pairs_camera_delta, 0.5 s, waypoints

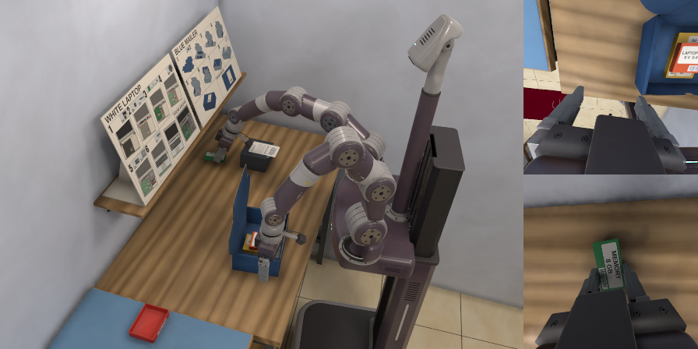R -179 -79 2234, -40 68 62, 16 -61 78, 44. L 23 277 1636, -4 78 63, 34 -58 74, 94. Base. Camera 2174, 4 -78 -62

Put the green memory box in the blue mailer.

R: position x=+101 y=+17 z=-112 rotation rx=-0.5 ry=+1.0 rz=-1.5 grip=-5 | L: position x=+0 y=+0 z=+0 rotation rx=+0.1 ry=+0.0 rz=+0.0 | base forward=+0 left=+0 turn_left=+0.0
